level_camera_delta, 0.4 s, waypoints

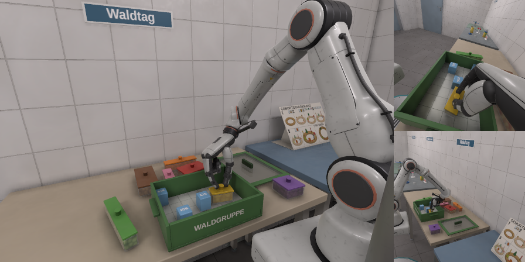R 80 388 634, 10 94 -34, -96 -1 -29, 5, tips 20 49 176, 23 86 178, 9 63 97, -14 59 86, -30 57 78. Base. Camera 1329, -1 27 96, 100 3 0

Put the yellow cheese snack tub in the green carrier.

R504495493500498500495t501513496i502486495m500500496r500501496l500501497 B500500500
